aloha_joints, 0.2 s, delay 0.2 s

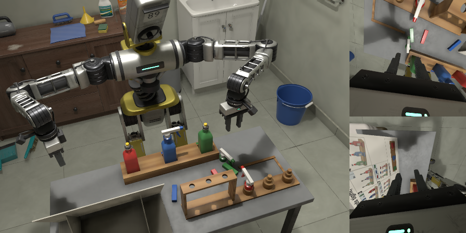R joints 84 82 -68 107 -86 106 -78, 370 -411 282, 0 1 -100, -97 -24 0, 34. L joints 96 63 -90 116 95 -93 61, 391 255 239, 1 -1 -100, 12 -99 1, 38. Torso joints 416. Base. Camera 1187 -176 1101, -72 18 -67, 29 95 -6
[1.678, 1.091, -1.567, 2.032, 1.654, -1.625, 1.067, 0.35, 1.468, 1.426, -1.185, 1.867, -1.494, 1.842, -1.369, 0.31, 0.416, 0.000, 0.000, 0.000]

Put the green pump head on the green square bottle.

[1.546, 1.126, -1.611, 2.066, 1.563, -1.484, 1.111, 0.35, 1.468, 1.426, -1.186, 1.866, -1.494, 1.842, -1.369, 0.31, 0.416, 0.000, 0.000, 0.000]
